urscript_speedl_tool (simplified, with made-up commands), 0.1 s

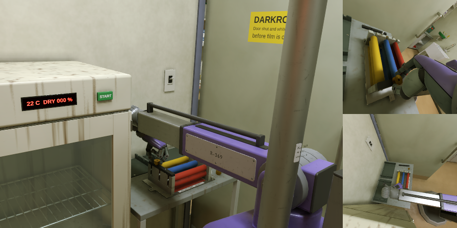R -35 539 1191, 0 100 -1, 100 0 -8, 23, tips 15 27 122, 24 65 123, 6 64 122, -8 29 66, -17 31 57. Base. Camera 652, 1 26 96, 100 -5 0

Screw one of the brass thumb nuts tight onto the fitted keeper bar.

speedl(in_tool([0.002, -0.004, 0.000, 0.09, 0.01, -1.45]), a=5)
rq_move(189)
set_thumb([0.000, 0.000, 0.000])
set_index([0.001, 0.016, 0.001])
set_middle([0.000, 0.012, 0.001])
set_ring([0.000, 0.000, 0.000])
set_little([0.000, 0.000, 0.000])
set_base([0.000, 0.000, 0.00])
